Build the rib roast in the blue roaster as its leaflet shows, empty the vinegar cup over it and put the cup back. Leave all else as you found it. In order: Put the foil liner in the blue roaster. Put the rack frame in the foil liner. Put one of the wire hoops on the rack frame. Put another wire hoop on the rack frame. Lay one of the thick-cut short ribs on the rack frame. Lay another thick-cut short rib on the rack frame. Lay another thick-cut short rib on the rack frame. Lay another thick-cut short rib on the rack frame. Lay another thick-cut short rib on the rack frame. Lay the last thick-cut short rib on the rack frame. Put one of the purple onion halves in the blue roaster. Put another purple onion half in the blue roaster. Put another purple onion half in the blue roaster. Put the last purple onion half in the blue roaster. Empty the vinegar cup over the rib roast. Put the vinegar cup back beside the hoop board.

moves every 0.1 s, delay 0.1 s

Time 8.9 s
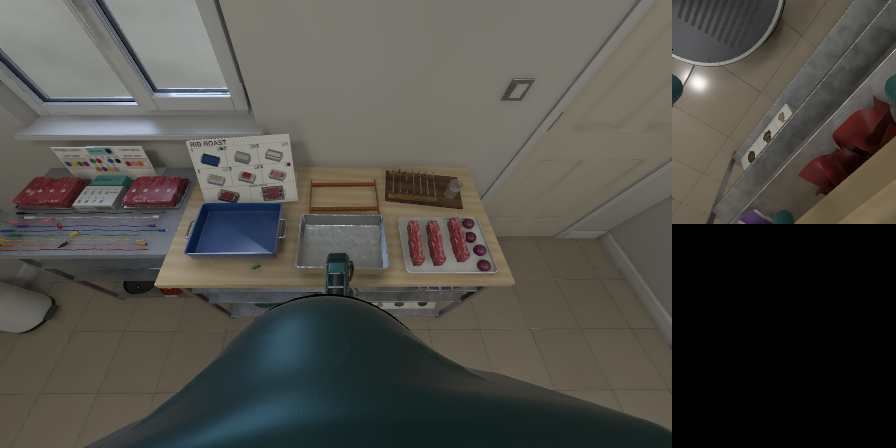C557 R504729308500600500489500599148t500416653i573542653m427542653e500645265 E493557

hold
E505492
E516475
E527459
E527459
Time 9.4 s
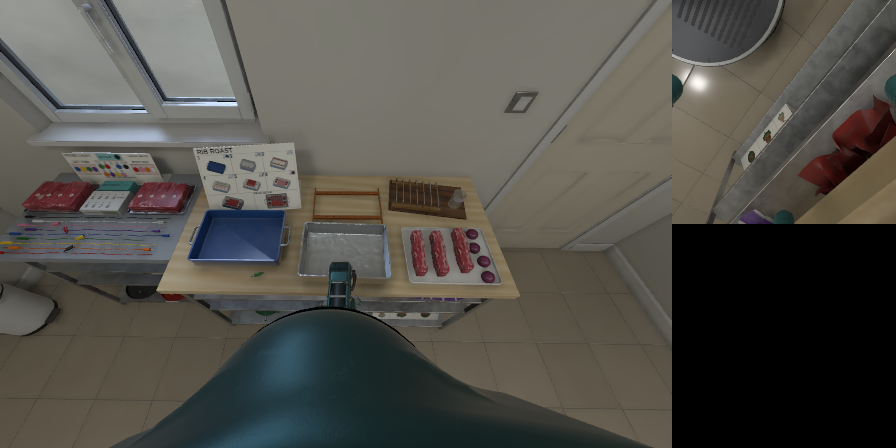C554 R507730307500600500492500600148t500416653i573542653m427542653e501646264 E495554

hold
hold
hold
hold
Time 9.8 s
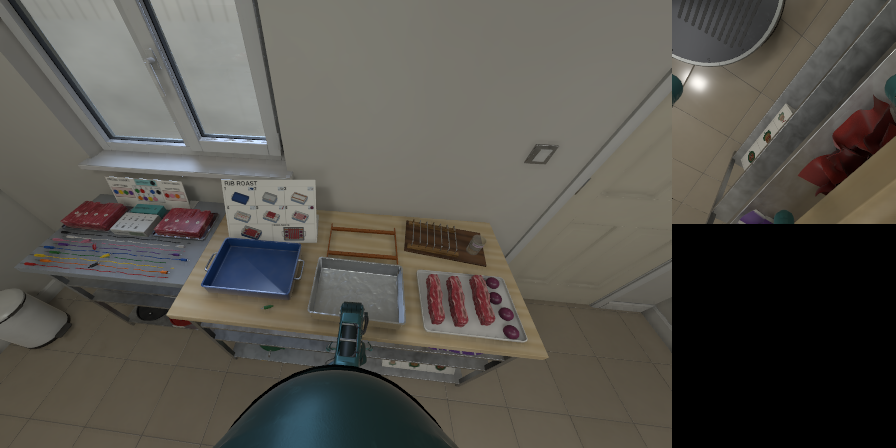C547 R513732305500600500500500600148t500416653i573542653m427542653e504648262 E500547

hold
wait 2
R497490498508495500500t500505500i496498500m504498500
R493479496516490500500t500510500i491495500m509495500
R490470495519486500500t500511500i490494500m510494500
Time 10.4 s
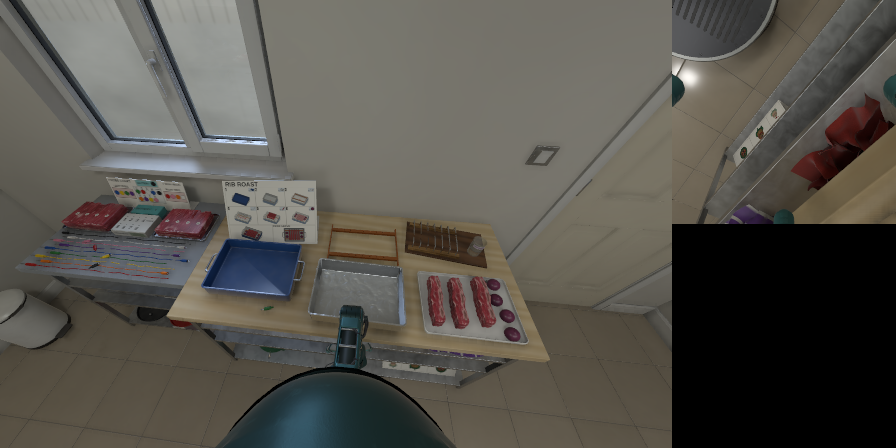C547 R512729304500600507495493600146t500419653i570541653m430541653e503649258 E500547

R488466497519483500500t500509500i491495500m509495500
R485465500517480501500t500507500i491495500m509495500
R483466504516478501500t500505500i491495500m509495500
R482468508513476500500t500505500i491495500m509495500
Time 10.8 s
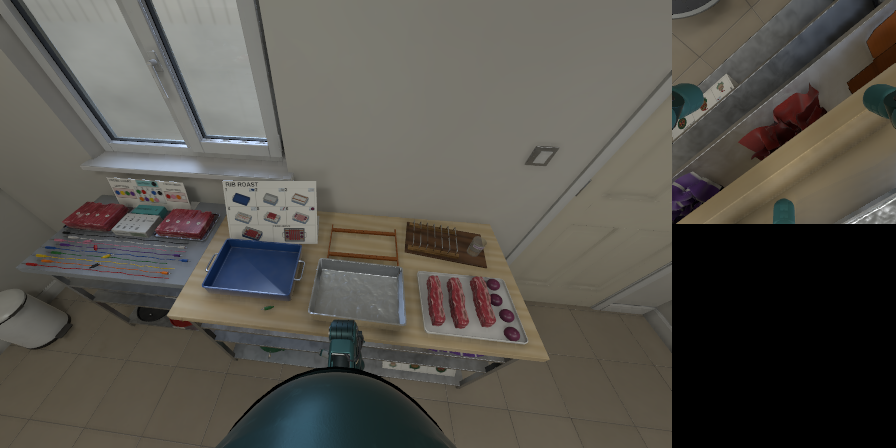C547 R506715305493594532470467590119t500431653i558534653m442534653e501650239 E500547

R480470510510474500500t500506500i491495500m509495500
R477473512508473500500t500508500i490495500m510495500
R475475514507473500500t500508500i490494500m510494500
R474478516505473499500t500508500i490494500m510494500
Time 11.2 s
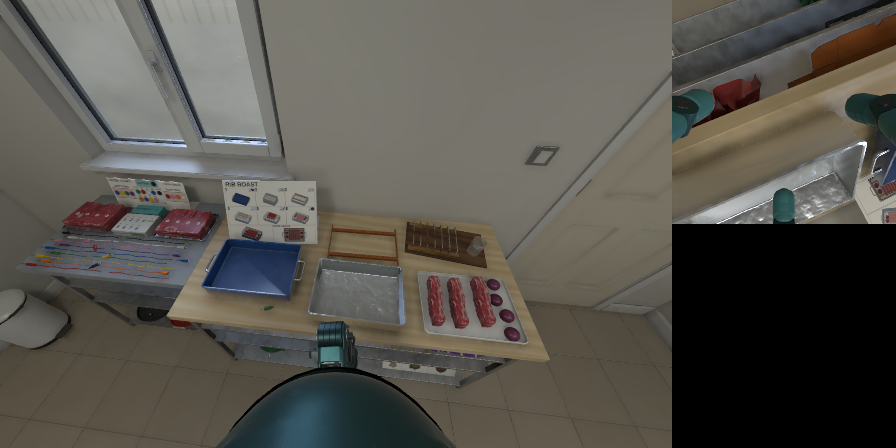C547 R498703308481590540443457570100t500437653i549528653m451528653e501650232 E500547

R472481518503473498500t500508500i490494500m510494500
R471483519502472498500t500508500i490494500m510494500
R470483520502472498500t500508500i489494500m511494500
R470484520502473498500t500510500i495497500m505497500
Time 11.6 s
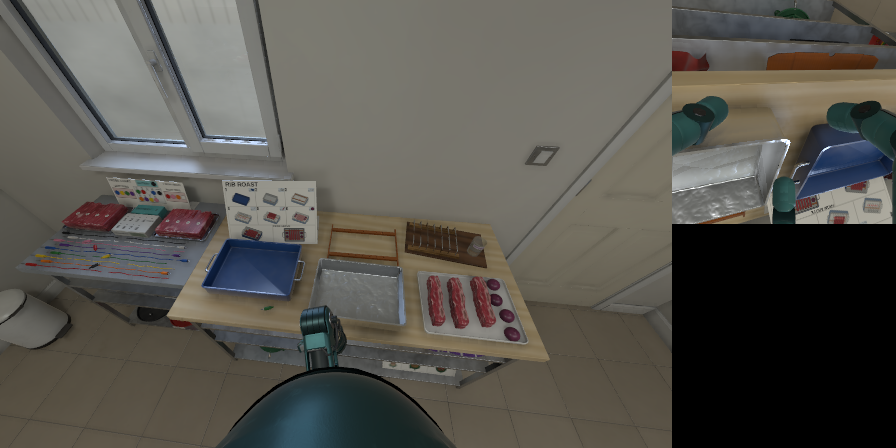C547 R485694316466588533417456535073t500449653i536521653m464521653e502650239 E500547

R470485520501473498500t500512500i495497500m505497500
R469487520501473497500t500512500
R469488520500473496500t500503499i494497498m506497498
R469490520500473495500t500512496i483490493m517490493
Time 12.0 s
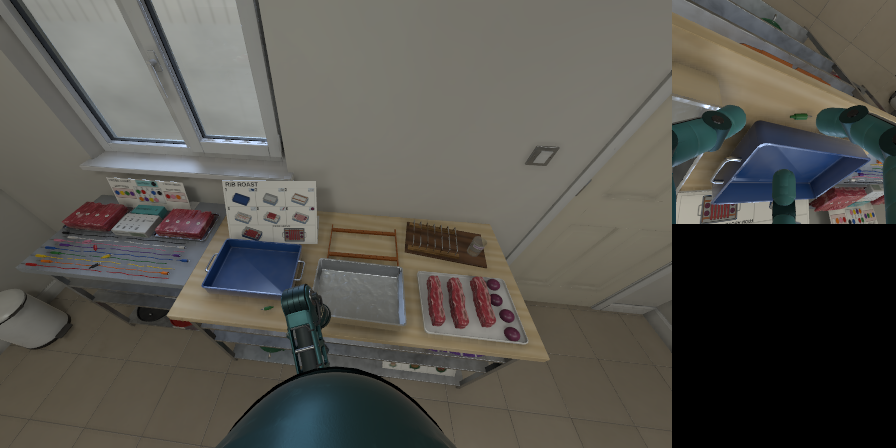C547 R471688325460590519409459498054t500462653i530517653m470517653e498650252 E500547

R468491521500473495500t500504500i499500500m501500500
R467492521499473495500t500509498i493496498m507496498
R467492520499474494500t500499502i509505503m491505503
R468493520501474494500
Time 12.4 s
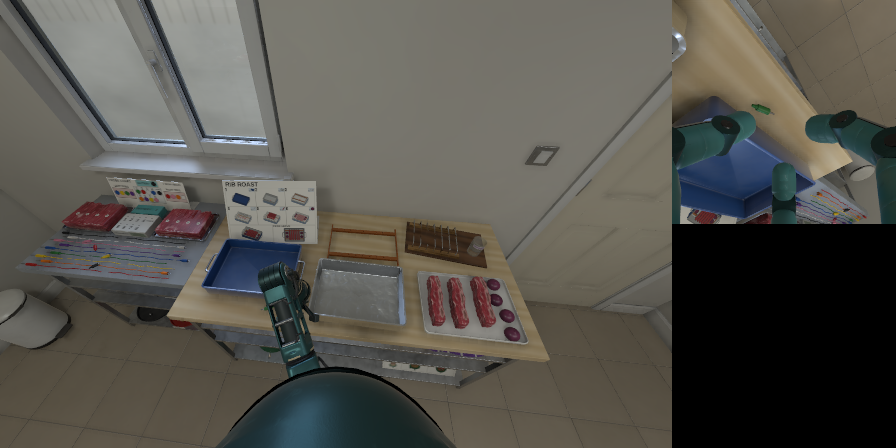C547 R457684333463593501414466462037t500469651i522513650m478513650e491647267 E500547

R469494519502474494500
R469494518502473493500
R469495517503474493500
R470496517505474493500
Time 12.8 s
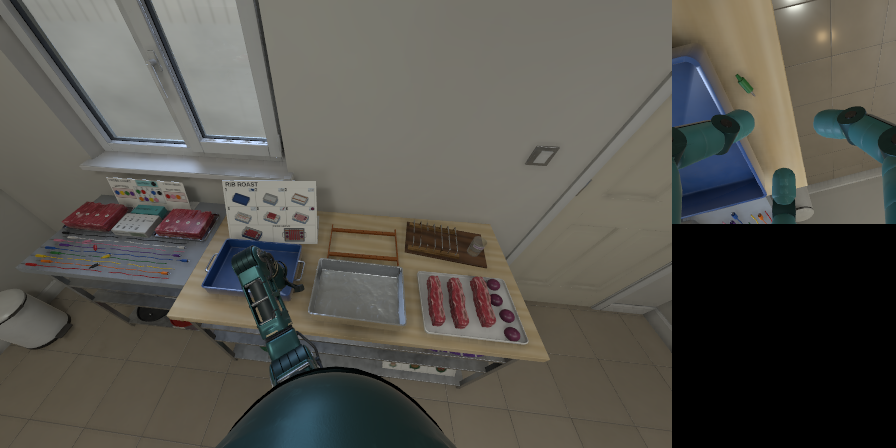C547 R444682341475596490433475430049t500467653i529517652m471517652e481640278 E500547

R471497516506474493500
R471497515507474494500
R472497515507475494500
R473498515507476494500
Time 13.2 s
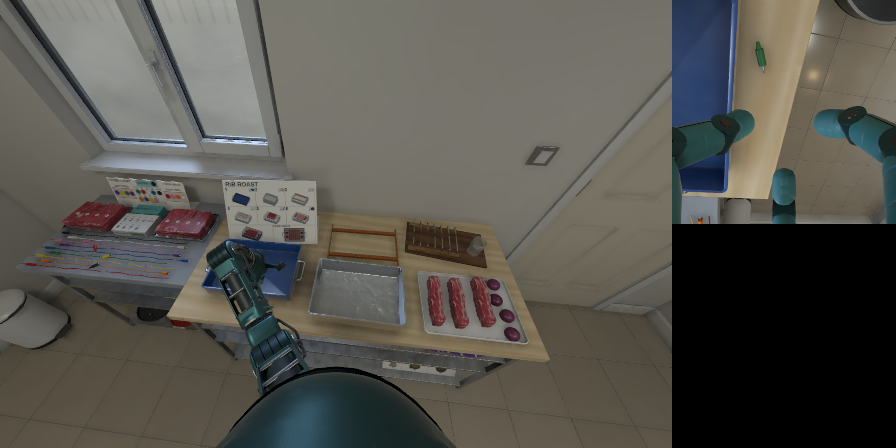C547 R432681348488599491463488408050t500467653i529517652m471517652e472634284 E500547

R474499514507477494500
R478499511506480495500
R484499508505485496500
R492499504503492498500
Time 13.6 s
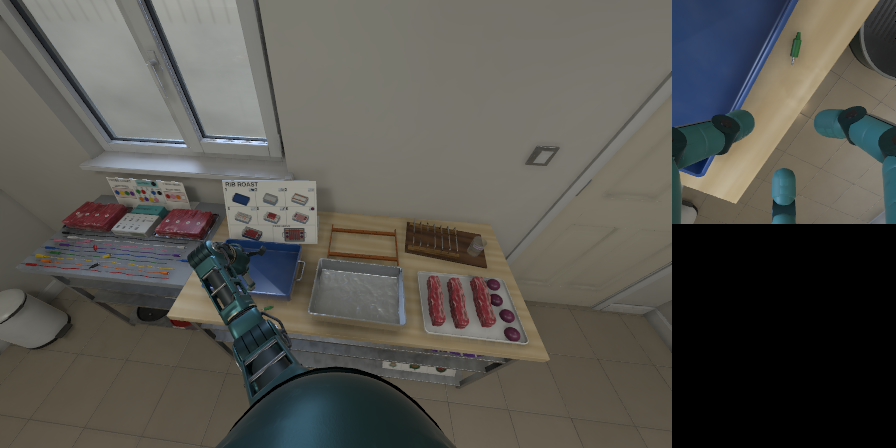C547 R422680353499600498493498400050t500467653i529517652m471517652e464629287 E500547

R498500501502497500500
hold
hold
hold
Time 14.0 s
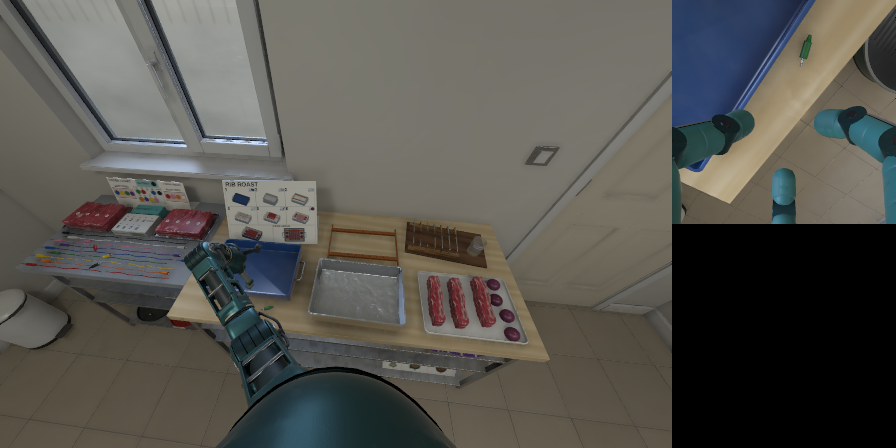C547 R421680354500600500498500400050t500467653i529517652m471517652e463629287 E500547

B499500494
B497500485
B495500473
B494500462
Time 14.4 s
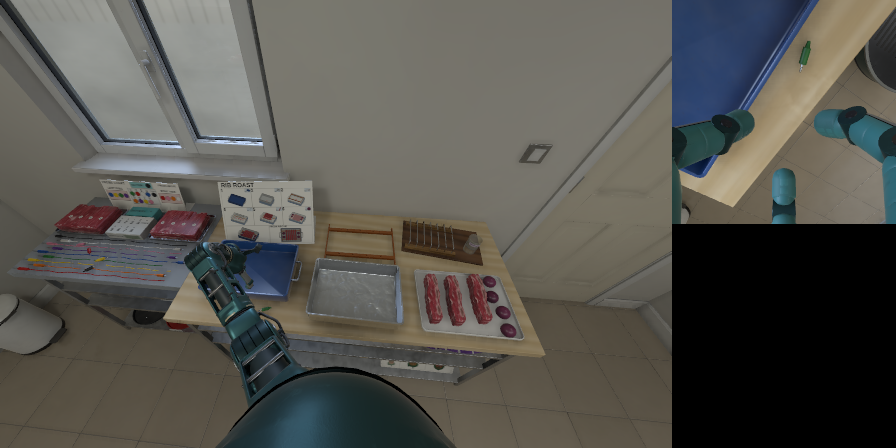C547 R421680354500600500498500400050t500467653i529517652m471517652e463629286 E500547

R502499500 B492500452
B490501444
B489501436
B488501430
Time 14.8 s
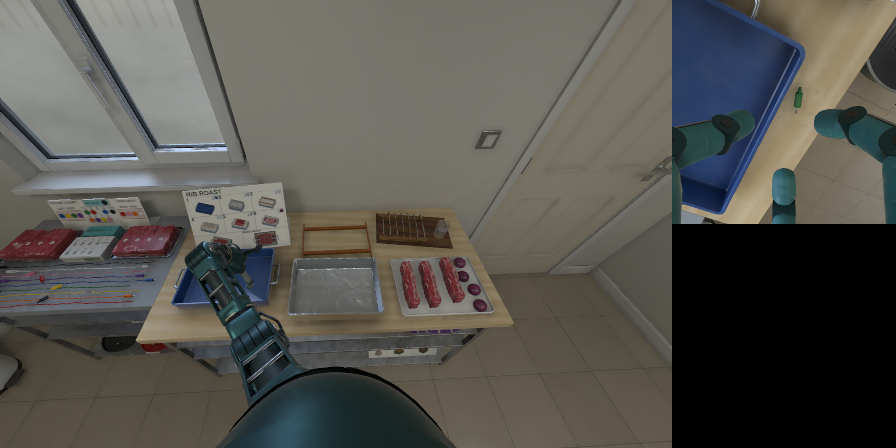C547 R421680354500600500498500400050t500467653i529517652m471517652e462629286 E500547

R501499500 B487501426
B487501422
B487501420
B486501420
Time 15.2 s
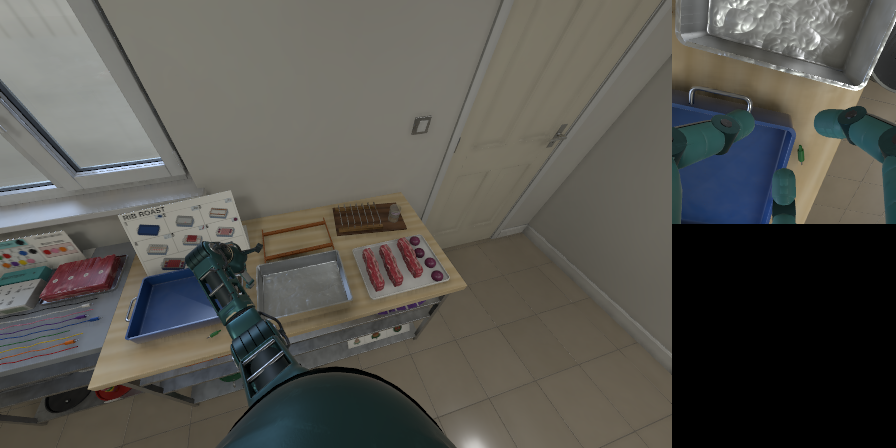C547 R421680355500600500498500400050t500467653i529517652m471517652e462629286 E500547

B486501422
B487501425
B488501430
B489501436
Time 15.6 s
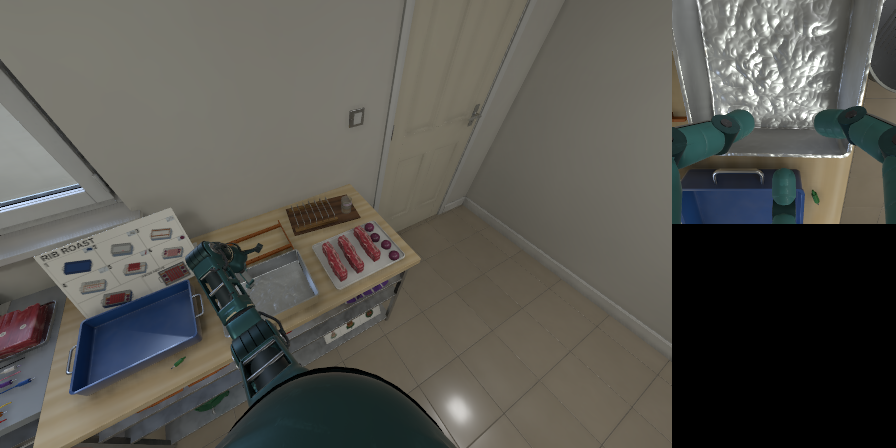C547 R421680355500600500498500400050t500467653i529517652m471517652e462629287 E500547

R499501500 B490501443
B492501452
B493501462
B495500472
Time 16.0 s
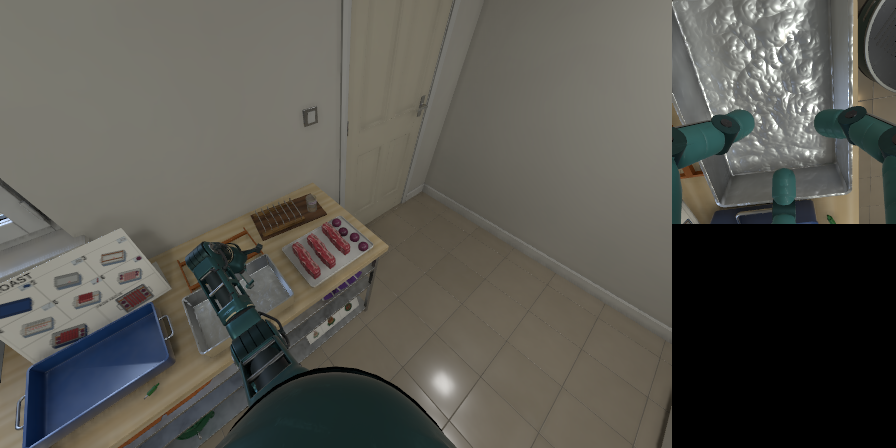C547 R421680354500600500498500400050t500467653i529517652m471517652e462629287 E500547

R499500500 B497500483
R498500499
hold
hold
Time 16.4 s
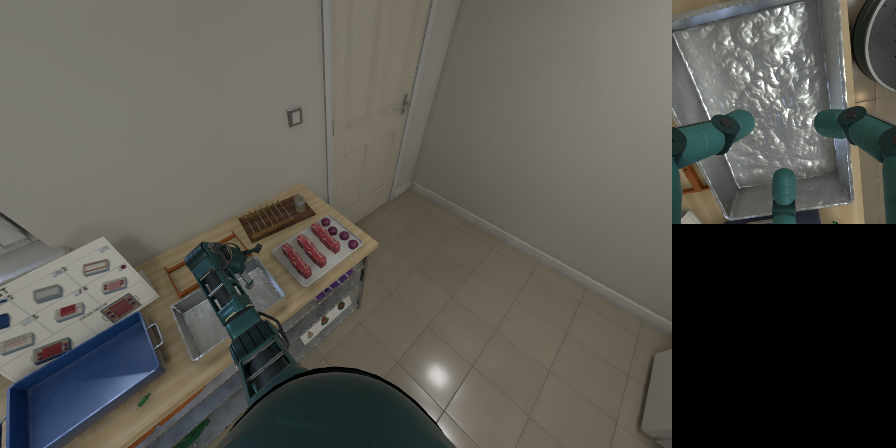C547 R421680354500600500498500400050t500467653i529517652m471517652e463629287 E500547

hold
hold
hold
B505500500
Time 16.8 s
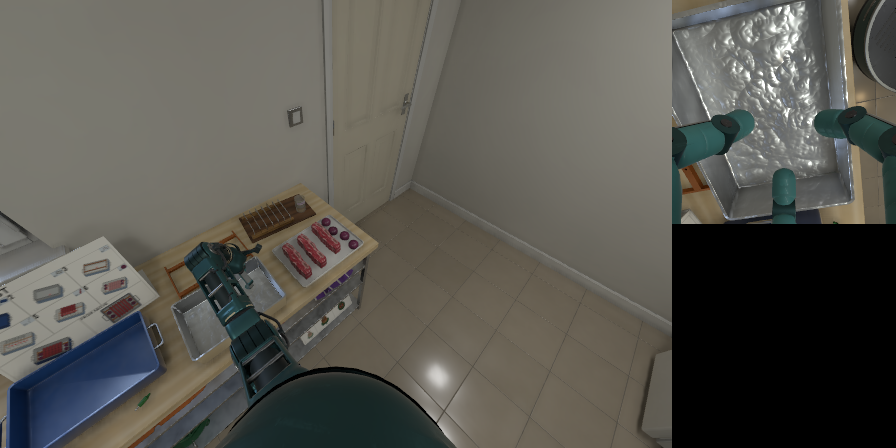C547 R421680354500600500498500400050t500467653i529517652m471517652e463629287 E500547

B516500501
B531500501
B545500501
B554500501
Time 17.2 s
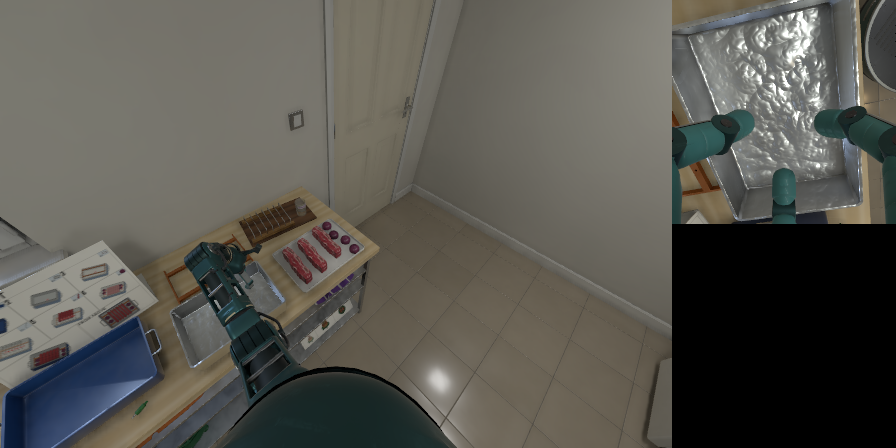C547 R421679355500600501498501400050t500467653i529517652m471517652e463629287 E500547

B557500501
B555500502
B548500502
B536500502
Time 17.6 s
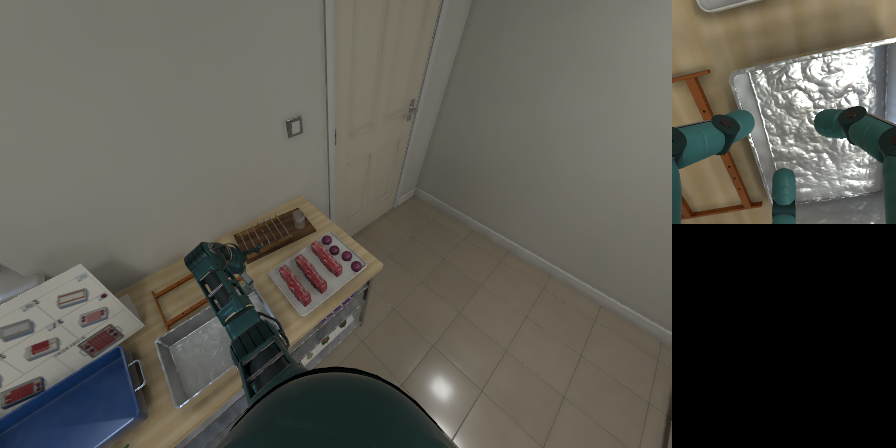C547 R421680353500600500498500400050t500467653i529517652m471517652e463629282 E500547

B521500501
B507500503
B501500510
B502500522
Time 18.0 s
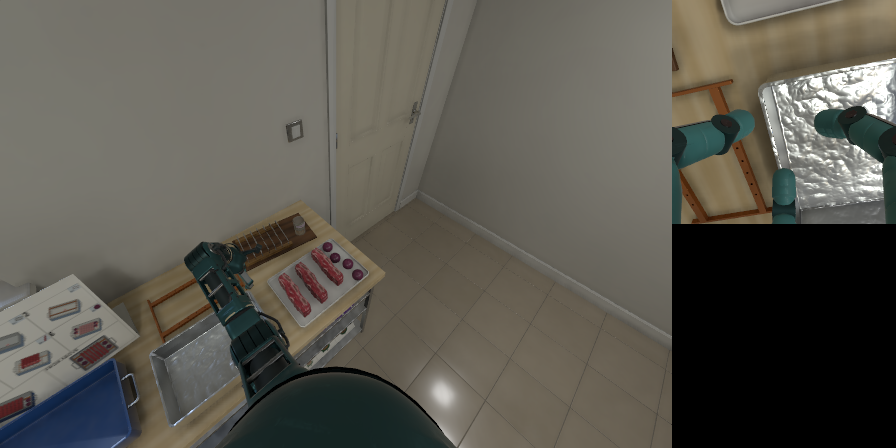C547 R421680354500600500498500400050t500467653i529517652m471517652e463628286 E500547

R499499498 B506500536
B508500547
B510500557
R499501501 B511501565
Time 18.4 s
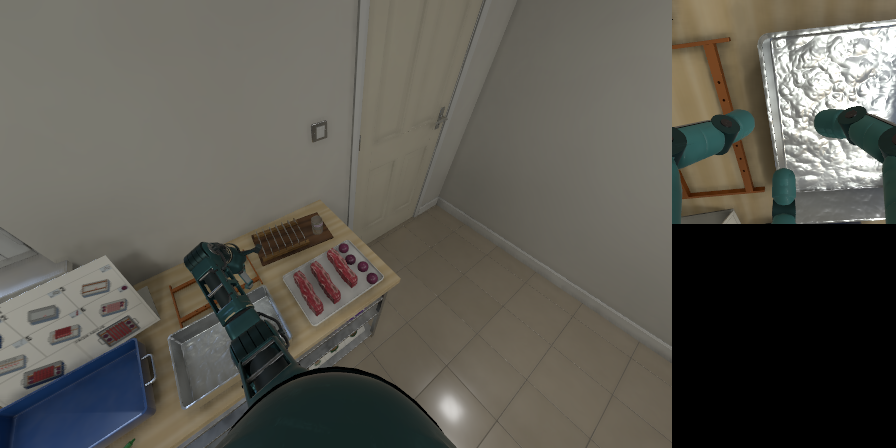C547 R420680354500600500498500400050t500467653i529517652m471517652e464629287 E500547

B512501571
B513501574
R499500499 B514501577
B514501578
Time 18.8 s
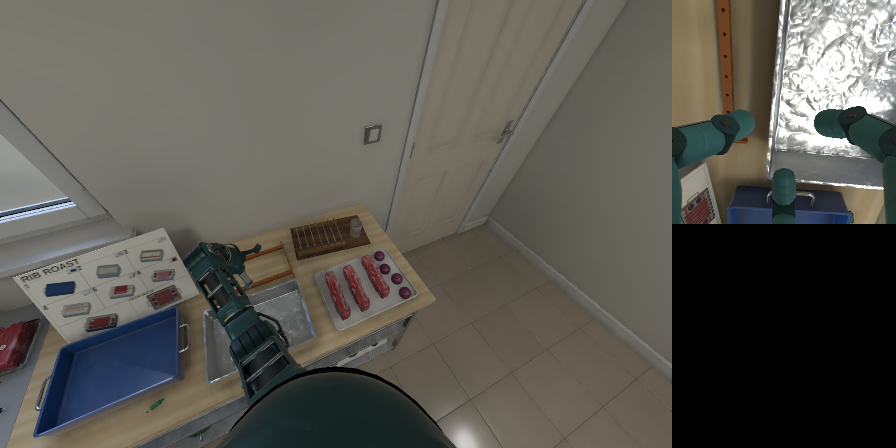C547 R420680354500600501498501400050t500467653i529517652m471517652e465629287 E500547

B513501576
B512501572
R500499499 B511501566
B510501558
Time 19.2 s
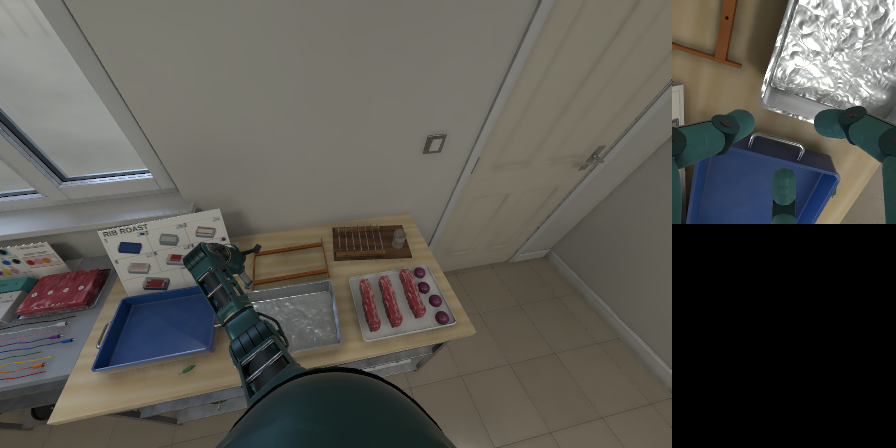C547 R420680354500600500498500400050t500467653i529517652m471517652e465628286 E500547

B509500549
R502500500 B507500538
R502500501 B505500527
B502500515
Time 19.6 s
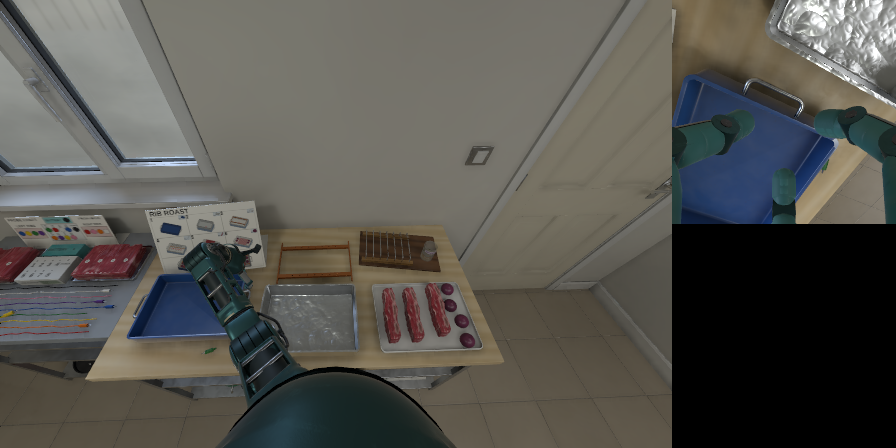C547 R421680354500600500498500400050t500467653i529517652m471517652e464629286 E500547

R501499500
R501499500
hold
hold
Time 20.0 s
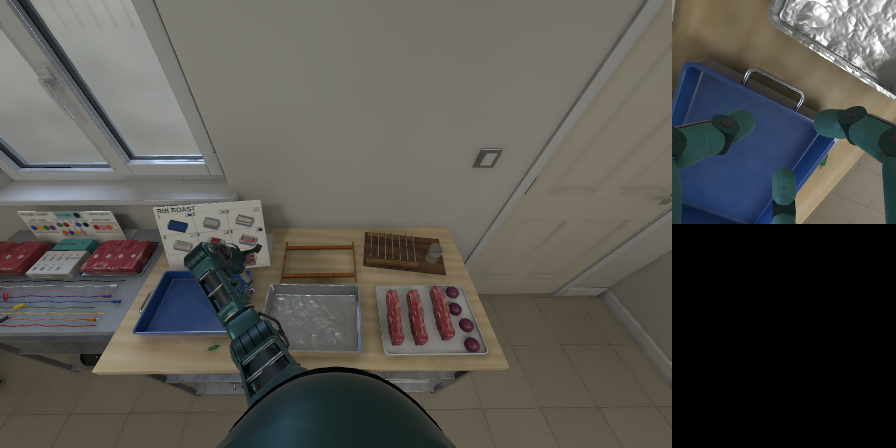C547 R421680354500600500498500400050t500467653i529517652m471517652e463629287 E500547

hold
R512503492
R524505483
R534507476
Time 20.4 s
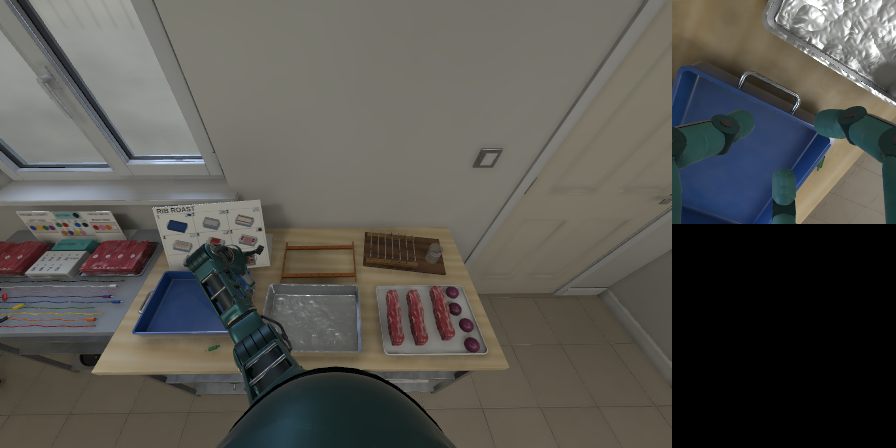C547 R424681352500600500498500400050t500467653i529517652m471517652e465630285 E500547

R539507474499500500500
R541509472
R539509472
R539509472
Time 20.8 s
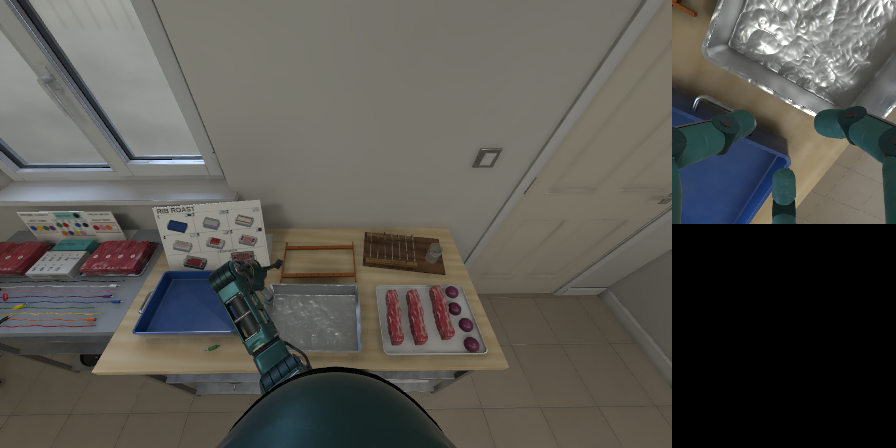C547 R438683342500600500498500400050t500467653i529517652m471517652e477641274 E500547

R538508471
R538508470
R538509470
R538509470
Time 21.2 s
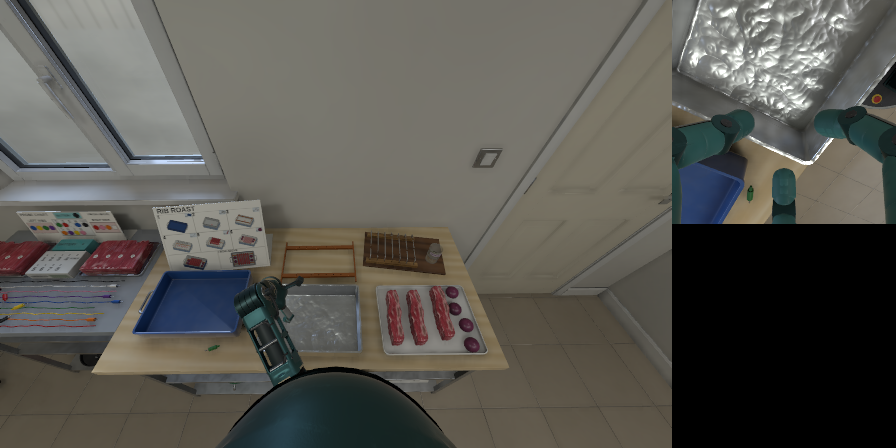C547 R457687328500600500498500400050t500467653i529517652m471517652e490648260 E500547

R537508470
R536508471
R533509472
R525511478
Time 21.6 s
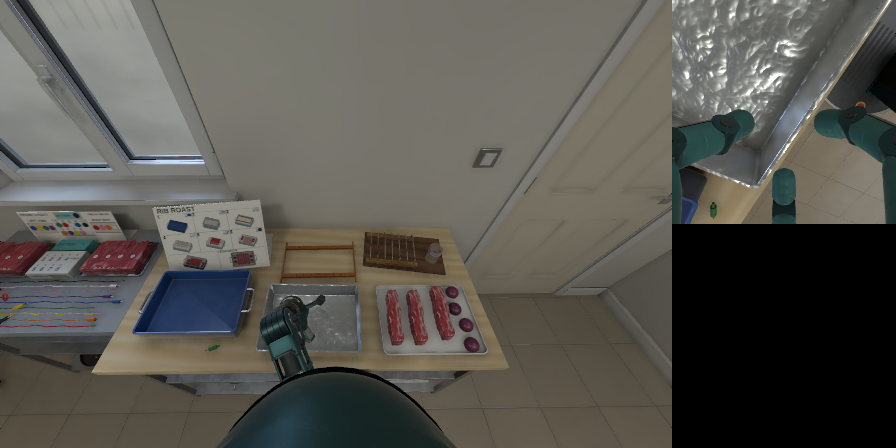C547 R470690317500600500498500400050t500467653i529517652m471517652e501650244 E500547

R517512485
R508508493
hold
R500501501
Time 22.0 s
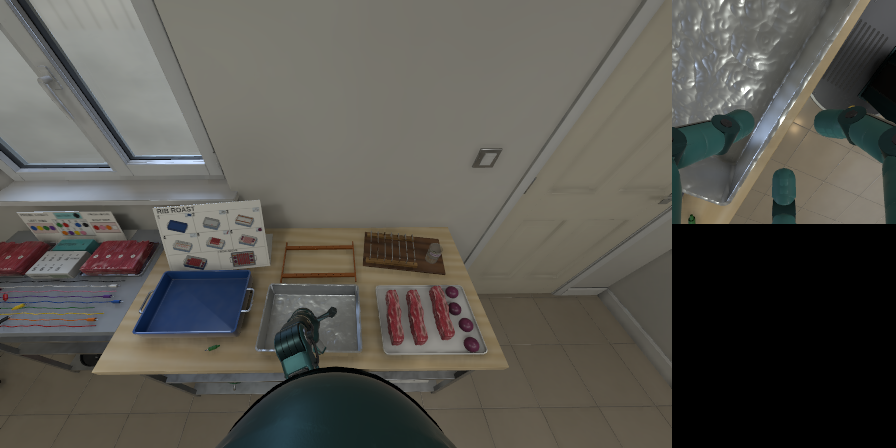C547 R478695310500600500498500400050t500467653i529517652m471517652e505650234 E500547

hold
R500502500
R501515498
R501529497500499500500
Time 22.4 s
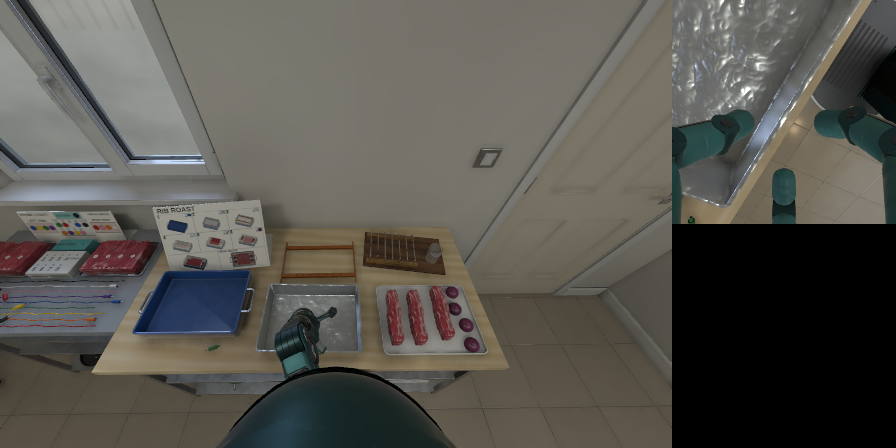C547 R478696310500600500498500400050t500467653i529517652m471517652e505650234 E500547

R501534497
R501533498501499500500
R500529499
R500524499
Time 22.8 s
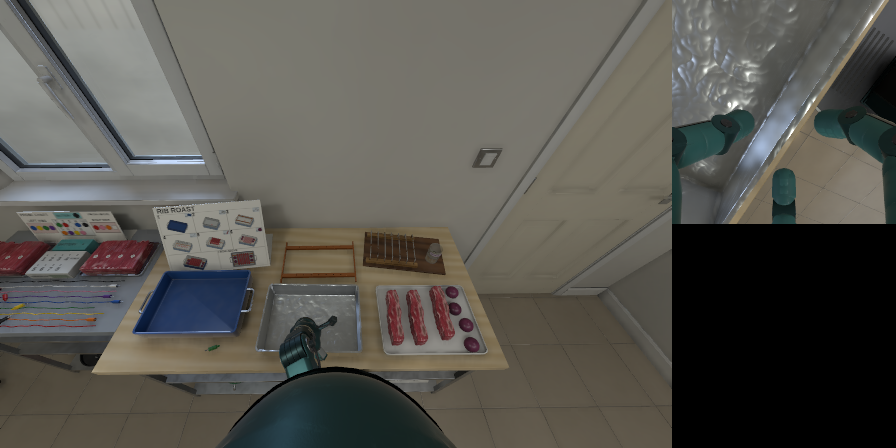C547 R479710309500600500499500400050t500467653i529517652m471517652e506649232 E500547

R500513500
R500504500
R500500500
hold
Rt500503500i498499500m502499500
Rt500505500i496498500m504498500
